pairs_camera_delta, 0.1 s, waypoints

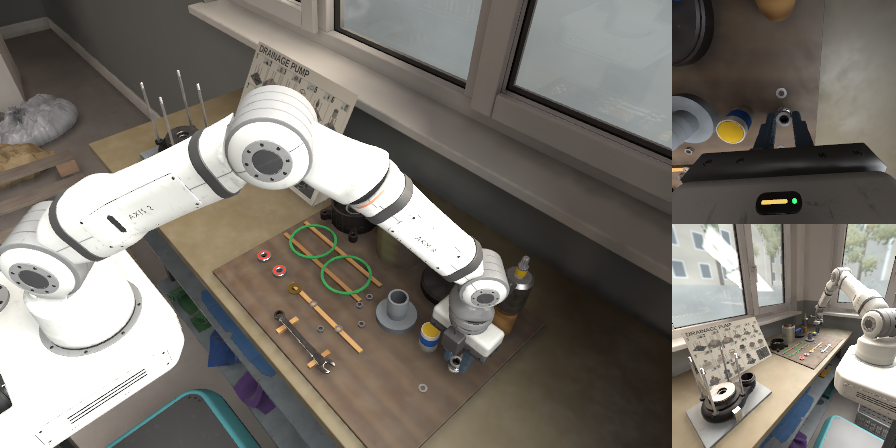R 218 244 861, 2 73 68, 67 50 -55, 23. Base. Camera 809, -1 -73 -68

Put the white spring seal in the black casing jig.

position x=+0 y=-8 z=-7 rotation rx=+0.0 ry=-0.3 rz=+0.4 grip=-4 | base forward=+0 left=+0 turn_left=+0.0
